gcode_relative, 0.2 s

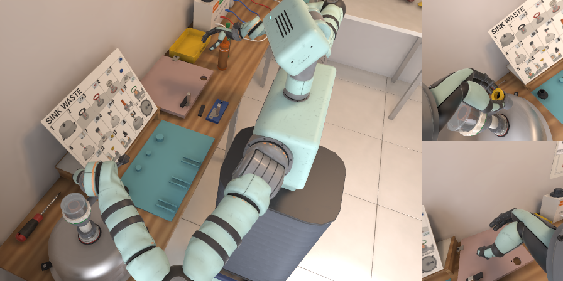R 421 -402 1060, 52 63 -57, 77 -64 0, 50, tips 13 8 105, 18 70 105, 4 71 105. L 459 346 1046, 0 -21 -98, -100 0 0, 25, tips 13 -21 105, 20 -59 105, 6 -58 105. Base. Camera 30 681 1839, 19 -61 -77, -93 -37 6

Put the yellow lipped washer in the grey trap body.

T1 G91 G1 X0.0 Y0.0 Z0.0 A0.0 B0.0 C0.0 S50.5
T2 G91 G1 X-0.2 Y-0.4 Z-1.0 A3.3 B-0.2 C0.0 S9.6
